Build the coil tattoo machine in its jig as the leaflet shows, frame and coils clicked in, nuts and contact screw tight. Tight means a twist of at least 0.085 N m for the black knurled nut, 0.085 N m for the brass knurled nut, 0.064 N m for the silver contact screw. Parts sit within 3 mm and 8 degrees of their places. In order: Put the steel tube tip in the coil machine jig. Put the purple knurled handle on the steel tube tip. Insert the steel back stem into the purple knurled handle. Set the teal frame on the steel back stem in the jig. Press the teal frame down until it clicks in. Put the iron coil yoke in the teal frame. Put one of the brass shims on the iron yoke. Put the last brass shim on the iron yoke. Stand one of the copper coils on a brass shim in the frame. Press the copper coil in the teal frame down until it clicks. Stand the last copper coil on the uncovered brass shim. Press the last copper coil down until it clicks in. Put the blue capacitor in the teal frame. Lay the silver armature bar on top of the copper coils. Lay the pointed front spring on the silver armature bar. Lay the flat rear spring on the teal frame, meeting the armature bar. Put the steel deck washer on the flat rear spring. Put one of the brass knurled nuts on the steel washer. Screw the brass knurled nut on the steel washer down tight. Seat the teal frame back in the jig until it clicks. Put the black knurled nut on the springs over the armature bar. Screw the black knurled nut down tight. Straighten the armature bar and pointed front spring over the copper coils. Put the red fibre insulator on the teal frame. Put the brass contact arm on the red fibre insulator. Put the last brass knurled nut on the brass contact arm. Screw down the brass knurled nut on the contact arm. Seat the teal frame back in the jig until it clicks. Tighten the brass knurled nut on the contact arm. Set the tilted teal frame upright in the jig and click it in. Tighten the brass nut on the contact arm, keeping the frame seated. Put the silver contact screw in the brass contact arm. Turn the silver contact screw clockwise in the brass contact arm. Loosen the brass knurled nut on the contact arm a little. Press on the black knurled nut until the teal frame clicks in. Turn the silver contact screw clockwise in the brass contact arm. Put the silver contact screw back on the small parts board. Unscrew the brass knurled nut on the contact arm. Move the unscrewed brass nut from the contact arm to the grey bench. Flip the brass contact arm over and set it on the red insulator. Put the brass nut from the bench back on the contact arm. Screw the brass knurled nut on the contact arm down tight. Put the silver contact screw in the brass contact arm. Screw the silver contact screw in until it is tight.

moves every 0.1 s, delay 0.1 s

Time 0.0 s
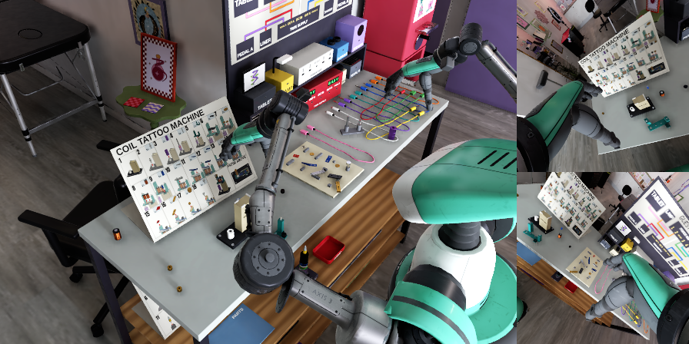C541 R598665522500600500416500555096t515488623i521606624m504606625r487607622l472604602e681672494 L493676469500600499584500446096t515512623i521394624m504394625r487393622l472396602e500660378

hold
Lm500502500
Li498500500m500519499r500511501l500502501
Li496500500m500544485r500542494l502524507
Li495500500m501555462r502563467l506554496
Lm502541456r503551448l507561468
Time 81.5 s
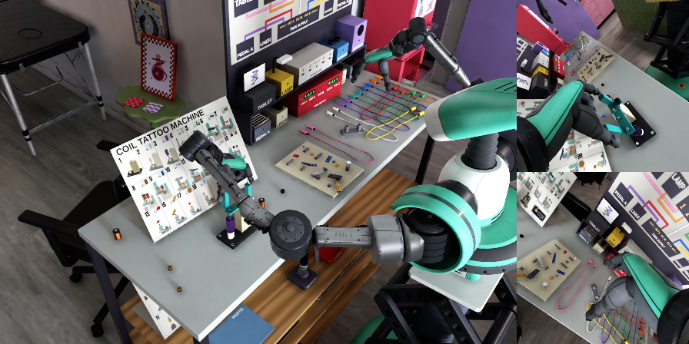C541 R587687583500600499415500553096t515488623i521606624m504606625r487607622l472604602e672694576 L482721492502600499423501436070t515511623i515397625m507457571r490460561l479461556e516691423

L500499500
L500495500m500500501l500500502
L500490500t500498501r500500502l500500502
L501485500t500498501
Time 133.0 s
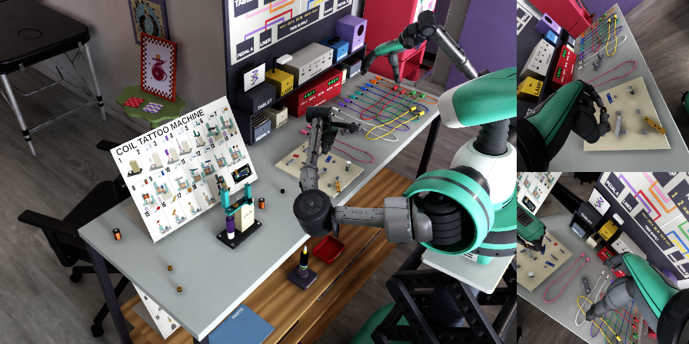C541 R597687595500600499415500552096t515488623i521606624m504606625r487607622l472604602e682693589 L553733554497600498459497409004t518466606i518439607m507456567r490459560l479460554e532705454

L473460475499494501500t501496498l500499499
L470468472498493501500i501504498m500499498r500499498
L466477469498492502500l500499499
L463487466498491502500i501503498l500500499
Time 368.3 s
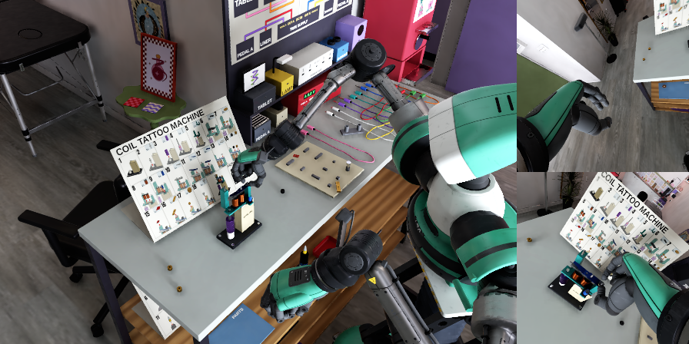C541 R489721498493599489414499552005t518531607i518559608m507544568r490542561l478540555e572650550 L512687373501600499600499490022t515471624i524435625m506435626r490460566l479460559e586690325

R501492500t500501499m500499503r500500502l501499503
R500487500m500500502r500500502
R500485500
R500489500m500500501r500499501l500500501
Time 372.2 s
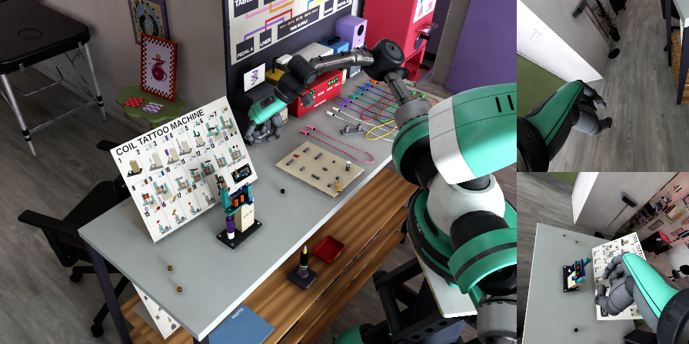C541 R500687502500600499403500475005t518533606i518562608m507543574r490540566l479539560e588656562 L488742317497600501598503482012t515473625i516435625m506457574r490460566l479461559e595702323

hold
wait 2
L500499501
hold
hold
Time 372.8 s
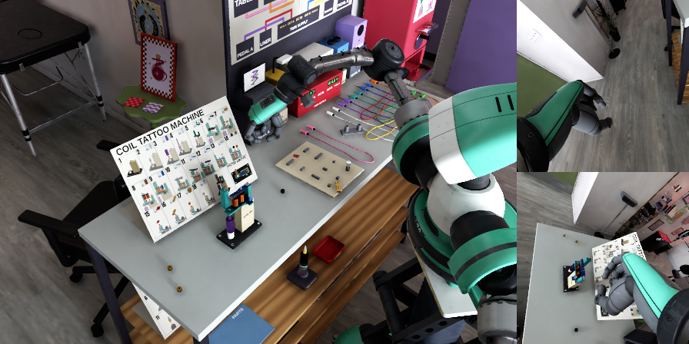C541 R500687502501600499403500475005t518533606i518562608m507543574r490540566l479539560e588656562 L488742317497600500598503482013t515473625i516434625m506457574r490460566l479461559e595702323

hold
B500500497
B500500490
B500500478
B500500466
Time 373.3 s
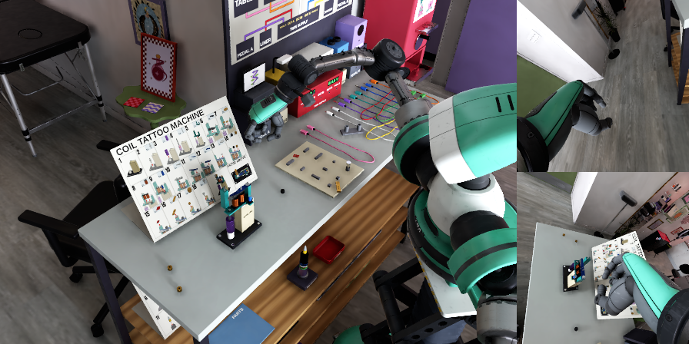C541 R501687504500600499403500476005t518533606i518562608m507543574r490540566l479539560e589656563 L486742318496600501598504481013t515473625i516434625m506457574r490460566l479461559e593702323

B500500454
B500500444
B500500435
B500500427
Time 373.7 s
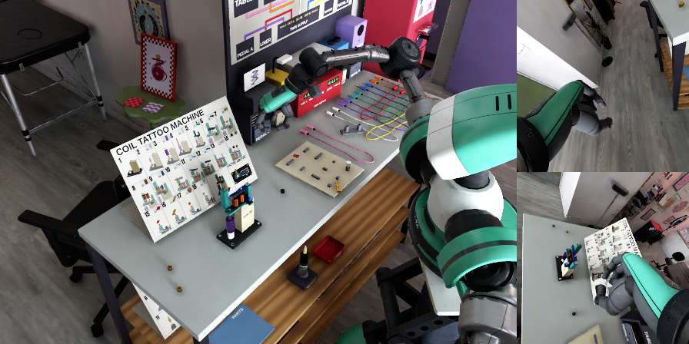C541 R509687518500600499401500488005t518533606i518562608m507543574r490540566l479539560e603656566 L472742336497600501595504470013t515473625i516434625m506457574r490460566l479461559e579702328

B500500421
B500500417
B500500416
B499500416
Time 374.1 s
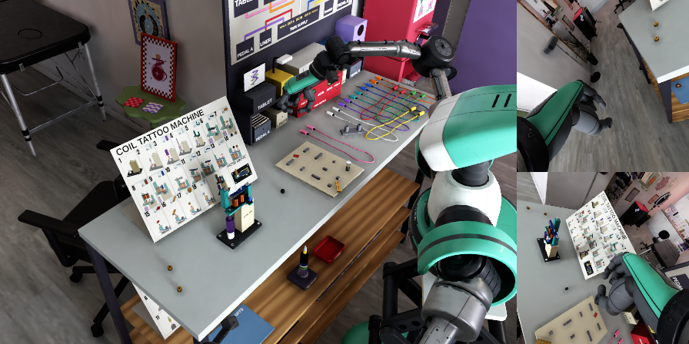C541 R527687541500600499400500509005t518533606i518562608m507543574r490540566l479539560e630656568 L452742371497600502587503450013t515473625i516434625m506457574r490460566l479461559e555702340

B499500417
B500500421
B500501427
B500500434
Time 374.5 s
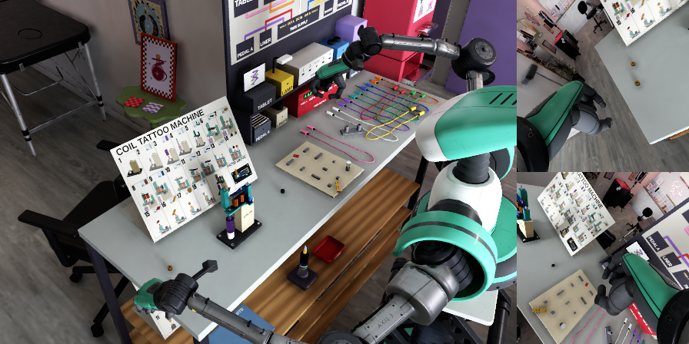C541 R551687561500600499405500532005t518533606i518562608m507543574r490540566l479539560e658656563 L440742413497600502573503432013t515473625i516434625m506457574r490460566l479461559e533702359

B500500443
B500500453
B500500465
B500500476
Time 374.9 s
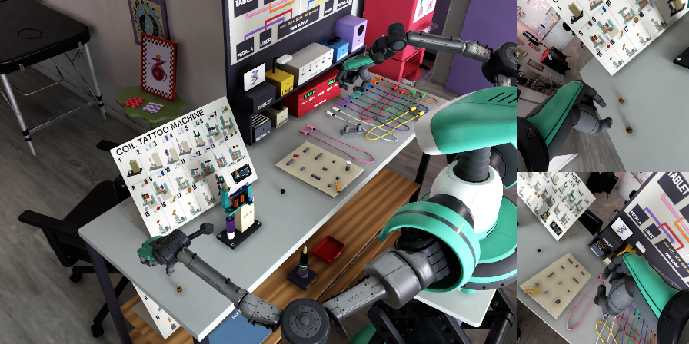C541 R571687571499600499412500547005t518533606i518562608m507543574r490540566l479539560e676656556 L437742443498600502561503421013t515473625i516434625m506457574r490460566l479461559e520702375

hold
hold
R500499499
hold
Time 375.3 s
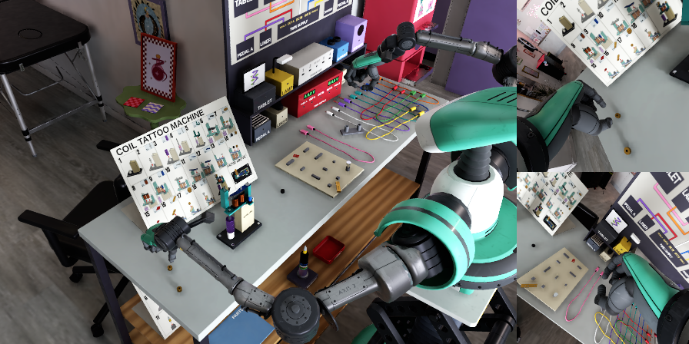C541 R576687573499600499414500551005t518533606i518562608m507543574r490540566l479539560e681656554 L437742451498600503557503418013t515473625i516434625m506457574r490460566l479461559e517702380

hold
L500508502
L498517503500501500500
L498523504
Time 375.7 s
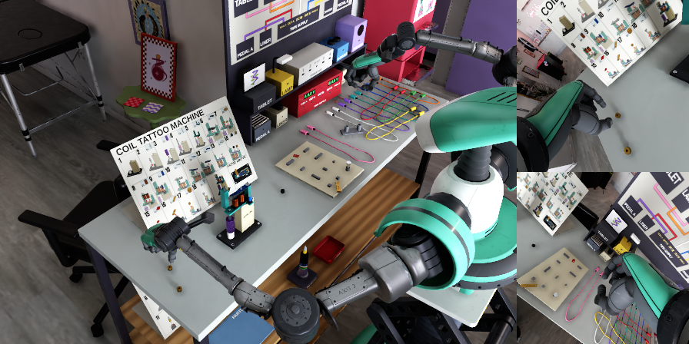C541 R577687573499600499414500550005t518533606i518562608m507543574r490540566l479539560e681656554 L437743451498600503557504418013t515473625i516434625m506457574r490460566l479461559e517703380

L498520504500501500500
L499513502
hold
hold
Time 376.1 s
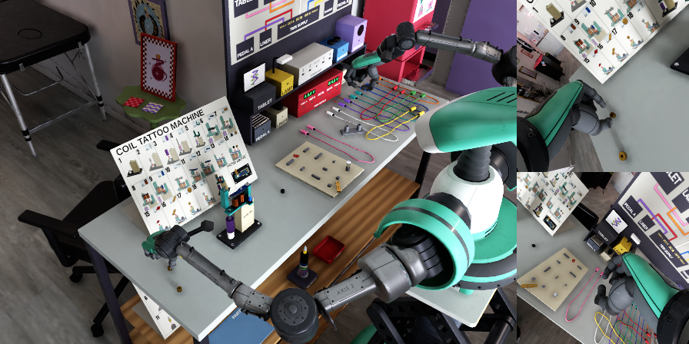C541 R576687573500600499414500550005t518533606i518562608m507543574r490540566l479539560e681656554 L436751453498600503556503417013t515473625i516434625m506457574r490460566l479461559e516706382

L500499500
hold
L499504500500501500500
L499512500
L500517500499501501500
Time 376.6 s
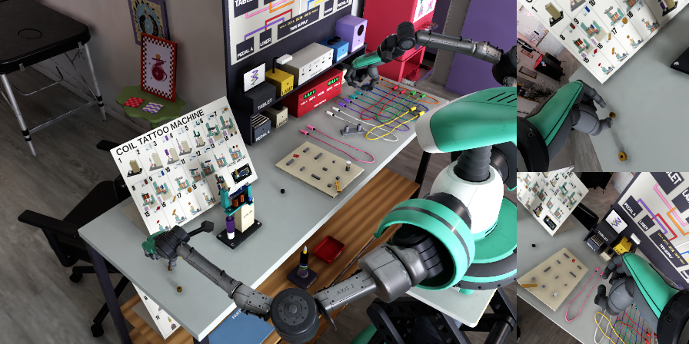C541 R576687573500600499414500550005t518533606i518562608m507543574r490540566l479539560e681656554 L436751453498600503556503417013t515473625i516434625m506457574r490460566l479461559e516706382

L500517501
L500511500500500500500
L500505500
hold
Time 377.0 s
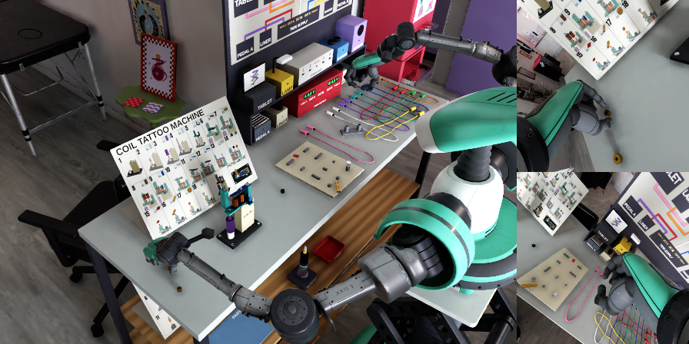C541 R576687573500600499414500550005t518533606i518562608m507543574r490540566l479539560e681656554 L436757453497600502555503417013t515473625i516434625m506457574r490460566l479461559e517708383

hold
Lt500494500i500503501
hold
Lt500494500i500505500
Lt500494500i501507500
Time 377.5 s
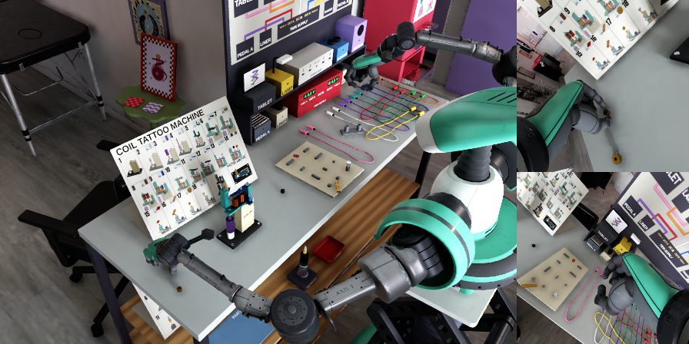C541 R576687573500600499414500550005t518533606i518562608m507543574r490540566l479539560e681656554 L436758453498600502555503417007t515468625i516436626m506457574r490460566l479461559e517708383

Lt500495500i501507500
Li500502500
Lt500495498i500505498
Lt501491496i501510496m500500497r500500497l500499498
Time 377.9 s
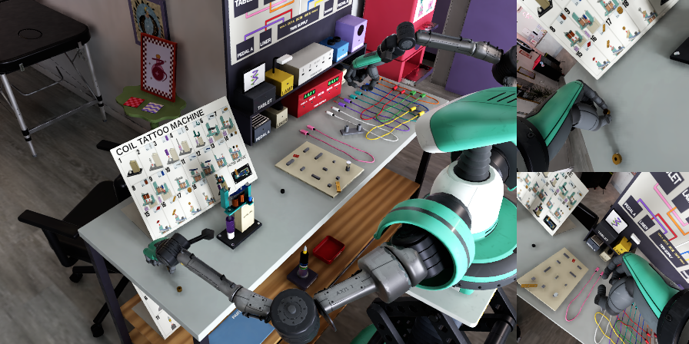C541 R576687573500600499414500550005t518533606i518562608m507543574r490540566l479539560e681656554 L436758453498600502555503417003t515466625i516440627m506457574r490460566l479461559e517708383

Ll501500497
Lt501490497i502510497m500500497r500500497l501499497
Lt500492498i501507498m500500497r500500497l501499498
Lt500494499i500505499m500500497r500500497l500500498
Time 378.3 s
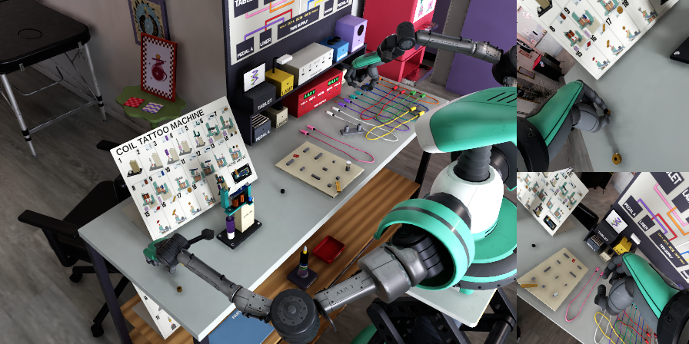C541 R576687573500600499414500550005t518533606i518562608m507543574r490540566l479539560e681656554 L436758453498600502555503417001t515465624i516441625m506456571r490460563l479461557e517708383

Lm500500497r500499498l500500498
L500499500
L500493500i501506498l500499500
L500487500
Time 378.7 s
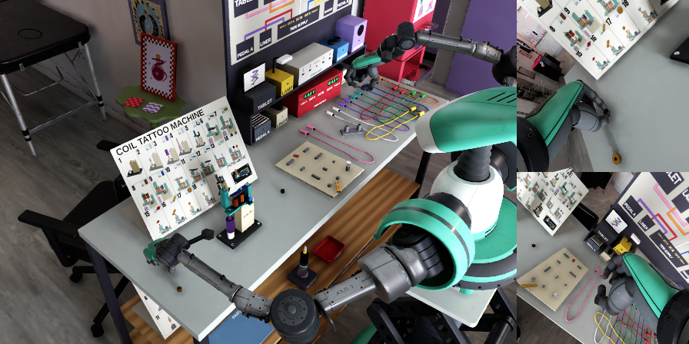C541 R576687573500600499414500550005t518533606i518562608m507543574r490540566l479539560e681656554 L436758453498600502555503417002t515465625i516441626m506456568r490459560l479460554e517708383

L500481500
L501481500
L501487500
L500495500
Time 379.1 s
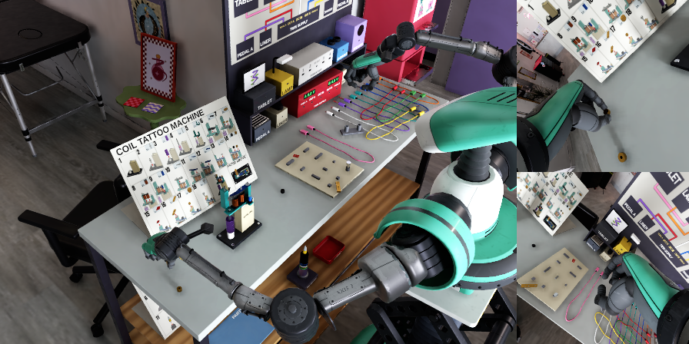C541 R576687573500600499414500550005t518533606i518562608m507543574r490540566l479539560e681656554 L436751453497600502555503417002t515465625i516441626m506456568r490459560l479460555e516706382

hold
hold
hold
L504488503500499500500
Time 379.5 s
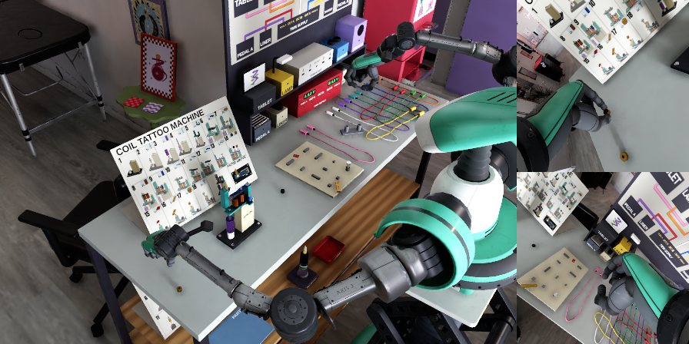C541 R576687573500600499414500550005t518533606i518562608m507543574r490540566l479539560e681656554 L436750453498600502555503417002t515465625i516441626m506456568r490459560l479460555e516706382

L509476507500498500500
L513463510500497500500
L516457512500497500500
L518450514500496500500
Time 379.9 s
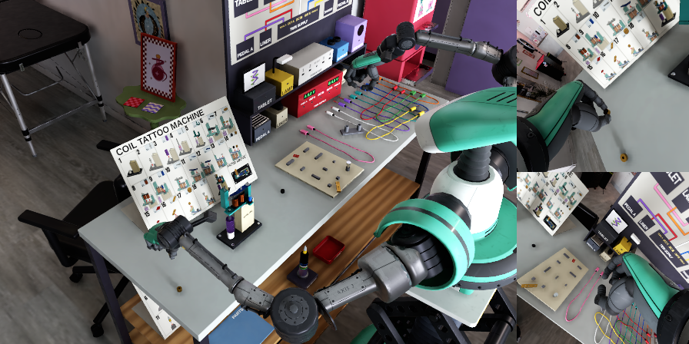C541 R576687573500600499414500550005t518533606i518562608m507543574r490540566l479539560e681656554 L439740456497600502558503418002t515465625i516441626m506456568r490459560l479460555e516702380

R500500500 L519449514500496499500t502493498i501506498
L519448515500496499500t502492498i501507498m500500499r499499499l500500499e496486504
L519449516500495499500t501491497i501508497m500500498r499499498
L523453519500494500500t500490497i501509497m500500497l500499498
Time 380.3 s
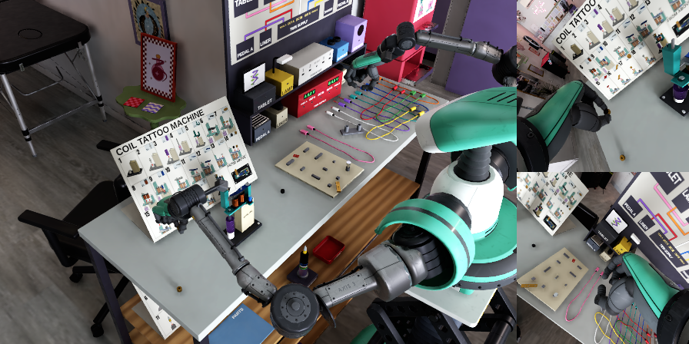C541 R576687573500600499414500550005t518533606i518562608m507543574r490540566l479539560e681656554 L446722461498600502562503421001t516465625i516441626m506456567r490459560l479459554e515699381

L530461523500494499500r500499498
L536474528500492499500m500499498r500499498l500499498
L541487533500490499500t501491497m500499498r500499498
L544497535500489500500
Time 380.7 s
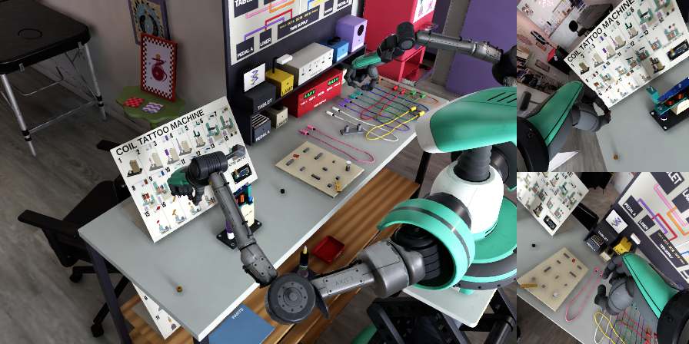C541 R576687573500600499414500550005t518533606i518562608m507543574r490540566l479539560e681656554 L459706471498600502570503429001t515464624i516441625m507455564r490458557l478458552e513695387

L545499536500490500500
L545500536500490499500
L544500535500490499500e494501528
L541502533500490499500e494499531
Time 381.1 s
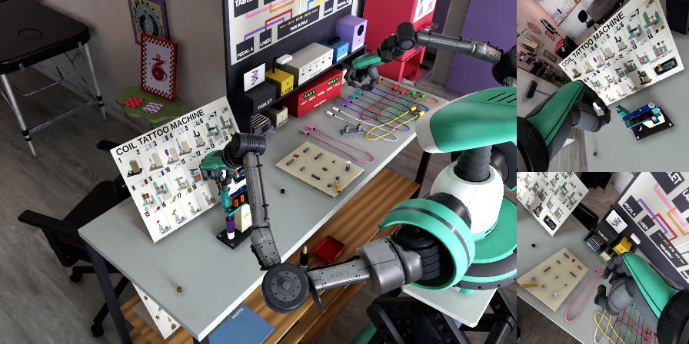C541 R576687573500600499414500550005t518533606i518562608m507543574r490540566l479539560e681656554 L477706486498600502580503440001t515464624i516441625m507455563r490457556l478458551e510697396

L536505529500491499500
L524515519
L511521508500498500500
L503518501
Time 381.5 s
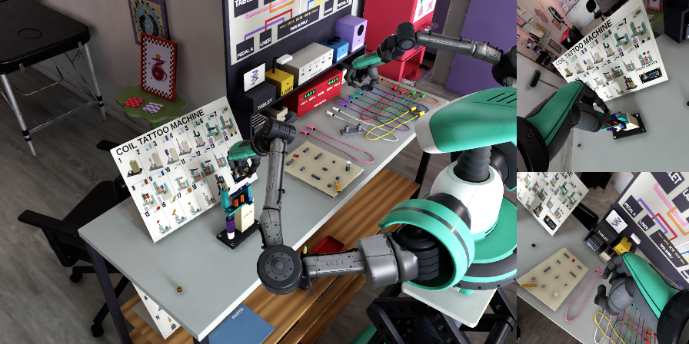C541 R576687574499600499414500550005t518533606i518562608m507543574r490540566l479539560e681656554 L489708495498600502586503448001t515464624i516441625m507455563r490457556l478458551e509697404

Lt501493498i501507498
Lt501495499i501505499m500501502r500500501l501501501
Lm500501503r500501502l501501502
Lm500501503r500501503
